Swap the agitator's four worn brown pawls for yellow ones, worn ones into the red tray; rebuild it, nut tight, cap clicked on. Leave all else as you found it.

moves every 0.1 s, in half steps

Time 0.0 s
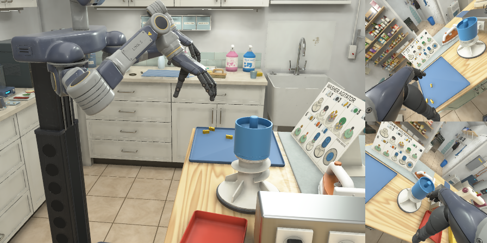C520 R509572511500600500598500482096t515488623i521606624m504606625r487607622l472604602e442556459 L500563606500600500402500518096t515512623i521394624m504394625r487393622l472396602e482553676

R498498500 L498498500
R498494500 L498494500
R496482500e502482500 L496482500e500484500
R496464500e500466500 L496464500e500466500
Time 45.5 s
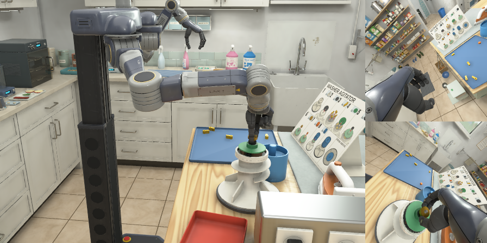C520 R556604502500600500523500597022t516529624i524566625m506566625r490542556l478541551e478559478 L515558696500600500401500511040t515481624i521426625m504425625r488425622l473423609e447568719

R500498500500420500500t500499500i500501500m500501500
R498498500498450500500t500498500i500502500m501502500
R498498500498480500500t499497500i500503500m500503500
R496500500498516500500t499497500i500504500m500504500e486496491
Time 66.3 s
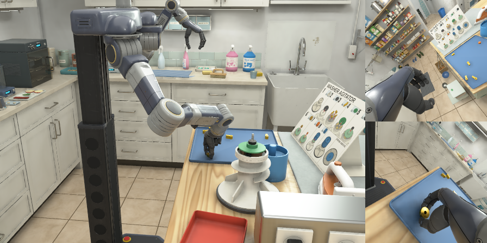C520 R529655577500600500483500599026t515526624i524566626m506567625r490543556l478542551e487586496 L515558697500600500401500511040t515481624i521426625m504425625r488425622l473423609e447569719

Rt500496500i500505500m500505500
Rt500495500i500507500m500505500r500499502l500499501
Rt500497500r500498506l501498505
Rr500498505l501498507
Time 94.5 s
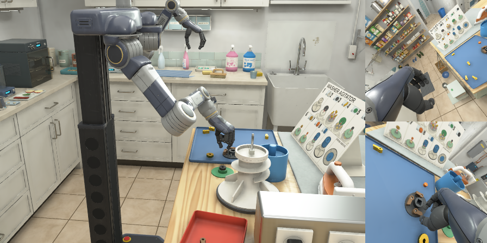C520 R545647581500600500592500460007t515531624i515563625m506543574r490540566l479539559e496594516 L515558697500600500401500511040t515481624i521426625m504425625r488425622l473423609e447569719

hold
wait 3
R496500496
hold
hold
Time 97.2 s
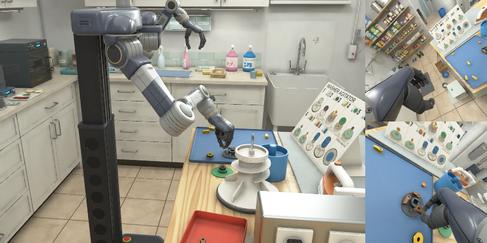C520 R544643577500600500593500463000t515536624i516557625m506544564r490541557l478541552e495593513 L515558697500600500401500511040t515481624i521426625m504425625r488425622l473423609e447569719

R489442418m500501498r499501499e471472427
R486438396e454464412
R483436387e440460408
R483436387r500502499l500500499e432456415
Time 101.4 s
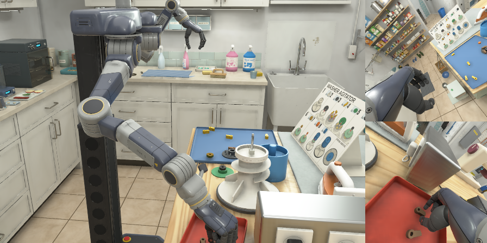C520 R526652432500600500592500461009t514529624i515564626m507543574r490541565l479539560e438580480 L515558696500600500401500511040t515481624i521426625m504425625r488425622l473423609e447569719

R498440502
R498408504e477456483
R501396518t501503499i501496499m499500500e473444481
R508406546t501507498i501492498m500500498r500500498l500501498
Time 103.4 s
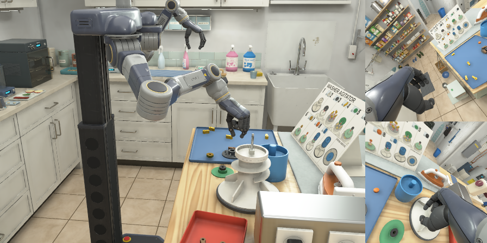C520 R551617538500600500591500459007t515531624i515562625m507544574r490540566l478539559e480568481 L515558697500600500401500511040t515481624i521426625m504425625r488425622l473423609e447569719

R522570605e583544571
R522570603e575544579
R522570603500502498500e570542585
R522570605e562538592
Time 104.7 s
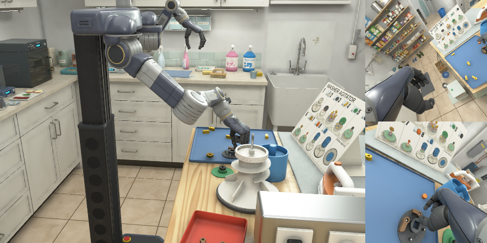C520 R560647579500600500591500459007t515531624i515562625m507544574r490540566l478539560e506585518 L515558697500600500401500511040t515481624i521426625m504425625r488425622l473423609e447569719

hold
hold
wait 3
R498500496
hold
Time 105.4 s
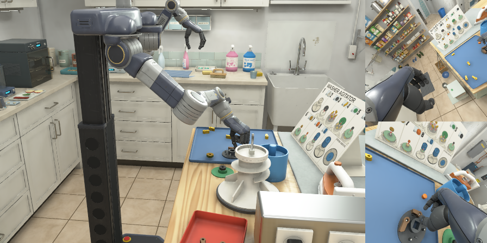C520 R560647579500600500591500459007t515531624i515562625m507544574r490540566l478539560e506585518 L515558697500600500401500511040t515481624i521426625m504425625r488425622l473423609e447569719

hold
hold
R502498510500496500500
R507500524500492500500
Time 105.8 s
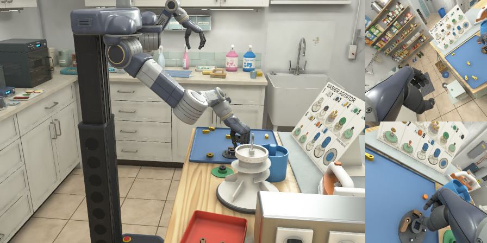C520 R561647580500600500592500460007t515531624i515562625m507544574r490540566l478539560e506585518 L515558697500600500401500511040t515481624i521426625m504425625r488425622l473423609e447569719

R509508524500492500500
R505518516500494500500t500503500i501496500
R500522508t500504500i501495500
R498522500e500504506
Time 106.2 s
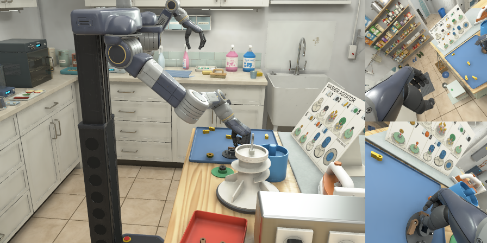C520 R562651584500600500593500464002t515534624i516559626m507544574r490540566l478539560e507585522 L515558697500600500401500510040t515481624i521426625m504425625r488425622l473423609e447569719

R498514496t500504500i500495500e502500504
Rt500499500i500499500
R498500498t500504499i500495498m500500499r500500499l501500499
Rt501509497i502491496m500500497r500500497l501500497
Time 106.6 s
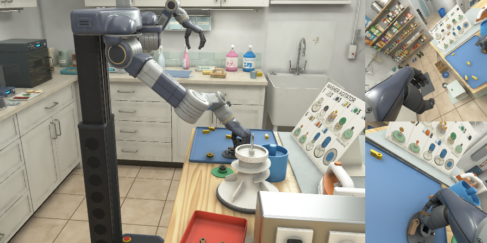C520 R562653584500600500593500464001t515534624i516557625m507544574r490540565l479539559e507585522 L515558697500600500401500511040t515481624i521426625m504425625r488425622l473423609e447569719

Rt501511496i502490496
Rm500500497r500500497
Rt501511497m500500497r500500497l500500498
Rm500500497l501500498
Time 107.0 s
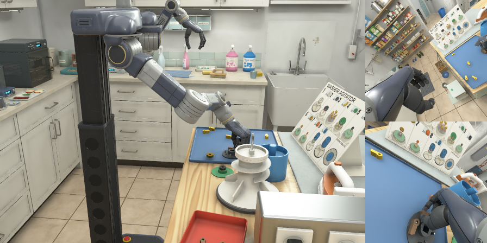C520 R562653584500600500593500464000t515535624i517556625m507544570r490540562l479539556e507585522 L515558697500600500401500511040t515481624i521426625m504425625r488425622l473423609e447569719

R498498498m500500497r500500497l501501498
R498490498m500500497r500500497l500501498
R498480498
R498468498i501490497m500500497r500501497l500500498
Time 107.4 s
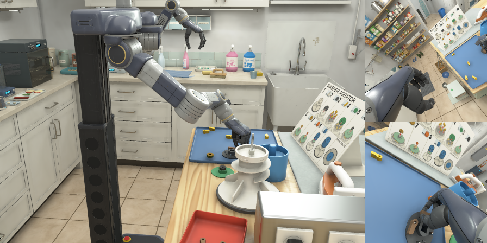C520 R562650584500600500593500464000t515535624i517556625m507544567r490540559l479540553e507585522 L515558697500600500401500511040t515481624i521426625m504425625r488425622l473423609e447569719

R496462492
R487454467500496500500t501510497m500500497l500501498
R477446437500490500500e479474427
R468440407500486500500m500501498r499501499e460466398
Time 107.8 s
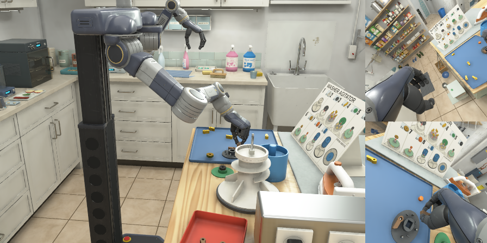C520 R559639574500600500595500469000t515536624i516556625m507544564r490541557l478541551e505581512 L515558697500600500401500511040t515481624i521426625m504425625r488425622l473423609e447569719

R461436389500482500500e437462384
R457434384500482502500e421454385
R457434386500482502500r500502499e410446394
R457434386500480502500e396438402
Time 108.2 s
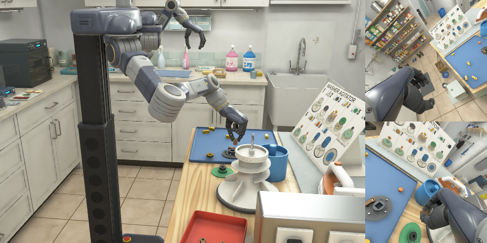C520 R550625549500600500598500482000t515536624i516556625m507545563r490542556l478541551e488572487 L515558697500600500401500511040t515481624i521426625m504425625r488425622l473423609e447569719

R457434386500480502500e384432415
R459434386500482500500e375426431
R459436386500482500500e370422449
R457446382500482502500
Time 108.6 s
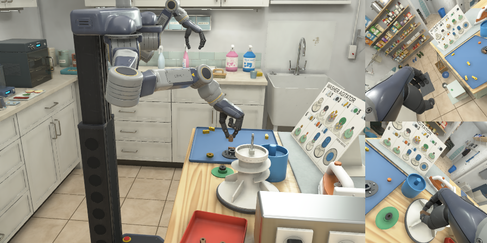C520 R542611524500600500600500496000t515536624i516556625m507545563r490543556l478541551e461556472 L515558697500600500401500511040t515481624i521426625m504425625r488425622l473423609e447569719

R455460378500482502500
R455486374500480500500
R455514374502480500500
R457544382502482500500e423516517
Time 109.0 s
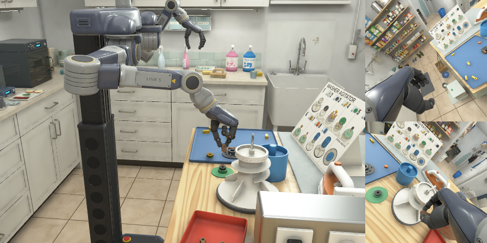C520 R532610496500600501599500510000t515536624i516556625m507545563r490543556l478541551e434548472 L515558697500600500401500511040t515481624i521426625m504425625r488425622l473423609e447569719

R459566390500480500500e447542518
R462578393498480500500e463562520
R464582397498480500500e481568519
R462582397500480500500e499566516
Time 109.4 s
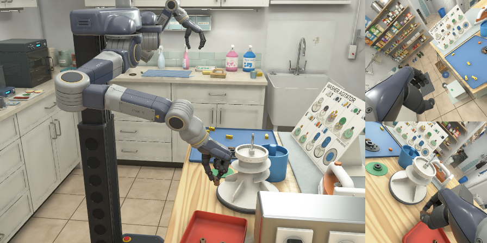C520 R524627473500600501597500524000t515536624i516557625m507545563r490543556l478541551e425560476 L515558697500600500401500511040t515481624i521426625m504425625r488425622l473423609e447568719

R462580399500480500500e511564516
R466580407498482500500e526554511
R471580421498484500500e536544507
R482574451e532538507
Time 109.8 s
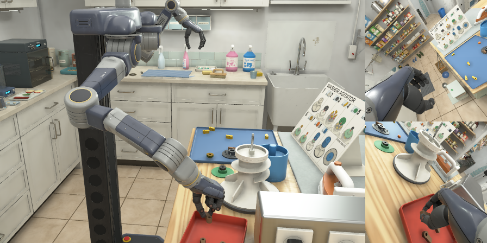C520 R517645454500600501593500536000t515536624i516556625m507545563r490543556l478541551e430572478 L515558696500600500401500511040t515481624i521426625m504425625r488425622l473423609e447569719

R491562482498496500500t500507497i501492497e522532509
R496542496t500502499i500497499e512520507
R498524500t500499500i500501500
R498510502t501498500i500503500
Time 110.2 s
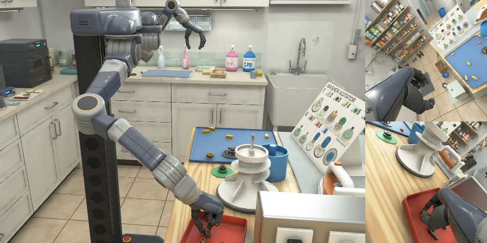C520 R517654453500600501593500537002t515534624i516557625m507545563r490543556l478541551e434577480 L515558697500600500401500511040t515481624i521426625m504425625r488425622l473423609e447569719

Rt500497500i499504500
Rt500496500i499505500
Rt500497500i499505500m500500502r500499501l500499501
Rm500501504r500499502l500499504
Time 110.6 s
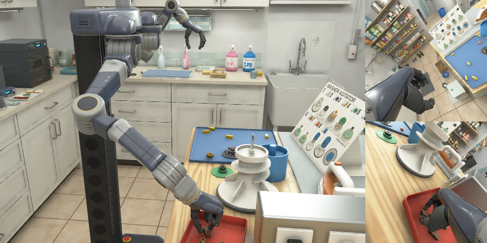C520 R517654453500600500593500537009t515530624i515563625m507545564r490543556l478541552e434578480 L515558696500600500401500511040t515481624i521426625m504425625r488425622l473423609e447569719

Rm500499505r500498506l500499503
Rm500498507r500499504l501499506
R498498502r500499507
Rm499501504r500499505l501499504
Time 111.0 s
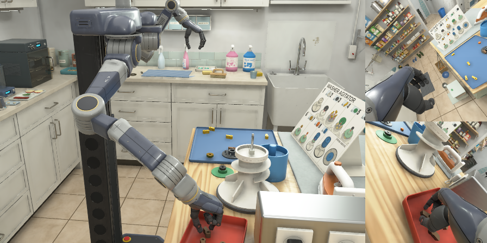C520 R517654453500600500593500537009t515530624i515564625m507543571r490541563l479539558e434578480 L515558697500600500401500511040t515481624i521426625m504425625r488425622l473423609e447569719

Rm499500502r500499504l500500502
Rm500500502
Rm500500502r500500501l500500501
R498486500m500500502
R498466502
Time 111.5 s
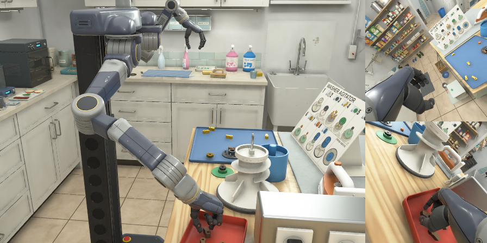C520 R517653453500600500593500537009t515530624i515564625m506544573r490540566l478539560e433577480 L515558696500600500401500511040t515481624i521426625m504425625r488425622l473423609e447569719

R503442514500498500500t500501500i500498499
R510422538500494500500t500505499i501493498m500500498r500500498l501500498e476458489
R517414565500490500500t500501500i500498500m499500500r499500500l501500500e475452487
R524416591500484500500t500504499i500496499m500500499r500500499l500500499e484458489
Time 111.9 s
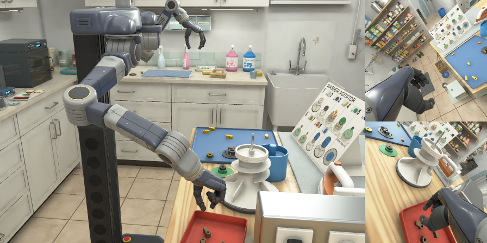C520 R519637461500600500591500541004t515533623i516560624m506544573r490540565l479539559e429569477 L515558696500600500401500511040t515481624i521426625m504425625r488425622l473423609e447569719

R528420605500482500500t501507498i501494498m500500497r500500497l500500498e495456486
R530420609502482500500t500499500i500501500m500500501r500500501l500500501e509454484
R531424611502482500500t500502500i500499500m500499500r500501500l501500500e517462485
R531428611502480500500t500504499i500497499m500500498r500501498l500501498e529466485
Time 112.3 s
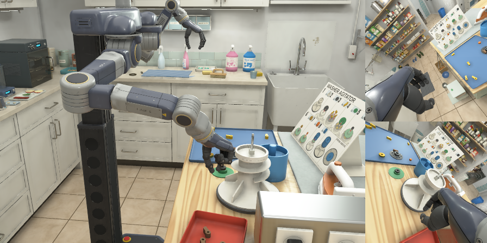C520 R526620484500600500585500553001t515535623i516559624m506543573r490540565l479539559e430560474 L515558697500600500401500510040t515481624i521426625m504425625r488425622l473423609e447568719

R533444615500480500500t501507498i501493498m500500497r500500497l501500497e541464482
R535464623500482500500t499495502i499506502m500500502r500500502l500500501e557474484
R535486629502482500500m500500502r500499503l500500502e574490489
R535504629502480500500m500500502r500500502l500500502e584498493
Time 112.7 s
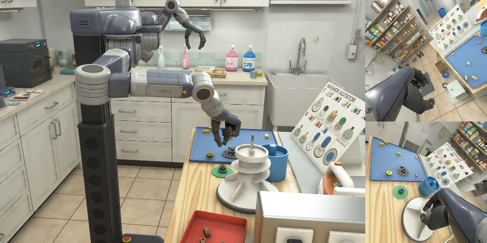C520 R534612511499600500576501565002t515534624i516560625m506543573r490540565l479539558e443554471 L515558697500600500401500510040t515481624i521426625m504425625r488425622l473423609e447568719

R535524627502480498500m500500502r500500501l500500501e594506500
R533540623500482498500e600518510
R533550619500482498500m500500501e607526522
R533556617502482498500e605534532
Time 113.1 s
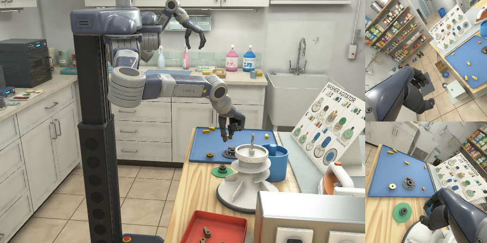C520 R542620539499600500566501575007t515531625i515563626m506543575r490540566l478539559e465557473 L515558697500600500401500511040t515481624i521426625m504425625r488425622l473423609e447568719

R531558617502482498500e606536544
R531560617500482498500
R533560617500482498500
R533558617500482498500e593540576
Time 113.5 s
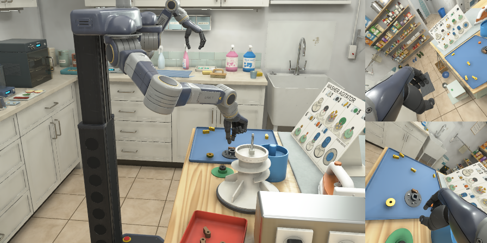C520 R550633565499600500554500584007t515531625i515563626m506543574r490540566l478539559e488565485 L515558697500600500401500511040t515481624i521426625m504425625r488425622l473423609e447569719

R532554609500484498500e583534581
R528550595500484498500e565534579
R521542571502488498500e545530566
R512534542502494498500
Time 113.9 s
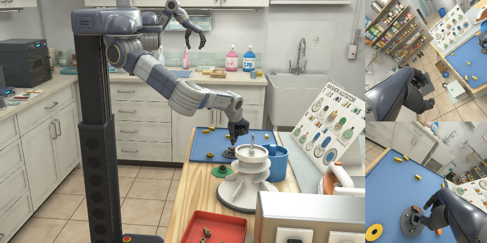C520 R556644587499600500544501590007t515531625i515563626m506543574r490540566l478539559e503572501 L515558697500600500401500511040t515481624i521426625m504425625r488425622l473423609e447569719

R505522516
hold
R500500496500500500500
hold
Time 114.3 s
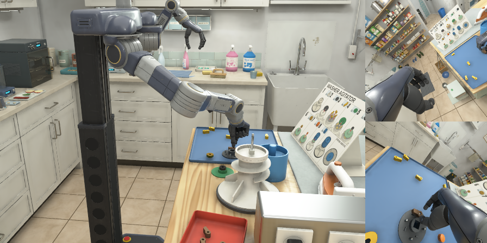C520 R557647589500600500543500590007t515531625i515563626m506543574r490540566l478539559e504574504 L515558697500600500401500511040t515481624i521426625m504425625r488425622l473423609e447569719

hold
hold
hold
hold
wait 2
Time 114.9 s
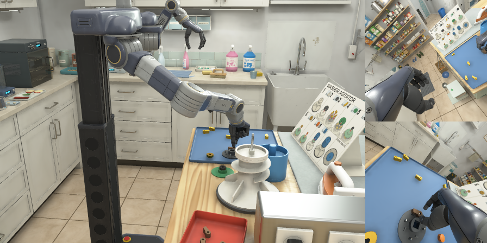C520 R557647589500600500543500590007t515531625i515563626m506543574r490540566l478539559e504574504 L515558697500600500401500511040t515481624i521426625m504425625r488425622l473423609e447569719

hold
R498500498
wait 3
R484498503500498500500
R472500509500494500500
R472508511
